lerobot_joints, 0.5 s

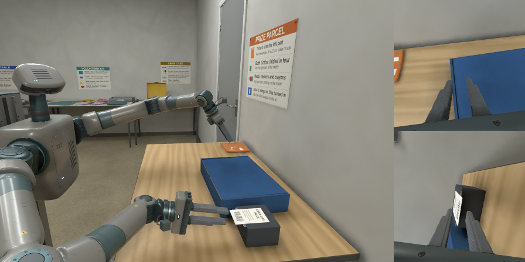R joints 76 59 -94 124 -9 -65 6, 727 -302 843, 98 0 -18, -18 0 -98, 30. L joints 104 24 -90 66 -105 77 47, 874 186 961, 54 3 -84, 5 -100 0, 30. Torso joints 505. Base. Camera 557 -907 1302, 12 96 -26, 99 -13 1
{"right_j1.pos": 75.6, "right_j2.pos": 59.3, "right_j3.pos": -94.4, "right_j4.pos": 124.2, "right_j5.pos": -9.1, "right_j6.pos": -65.4, "right_j7.pos": 6.1, "right_grip.pos": 23, "left_j1.pos": 103.6, "left_j2.pos": 23.6, "left_j3.pos": -89.7, "left_j4.pos": 65.7, "left_j5.pos": -104.9, "left_j6.pos": 77.1, "left_j7.pos": 46.5, "left_grip.pos": 24, "t1.pos": 504.9, "forward.pos": 0.0, "left.pos": 0.0, "turn_left.pos": 0.0}

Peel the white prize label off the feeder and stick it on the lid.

{"right_j1.pos": 76.8, "right_j2.pos": 57.8, "right_j3.pos": -95.6, "right_j4.pos": 120.6, "right_j5.pos": -9.0, "right_j6.pos": -63.4, "right_j7.pos": 7.1, "right_grip.pos": 21, "left_j1.pos": 103.6, "left_j2.pos": 23.6, "left_j3.pos": -89.7, "left_j4.pos": 65.7, "left_j5.pos": -104.9, "left_j6.pos": 77.0, "left_j7.pos": 46.6, "left_grip.pos": 24, "t1.pos": 505.3, "forward.pos": 0.0, "left.pos": 0.0, "turn_left.pos": 0.0}
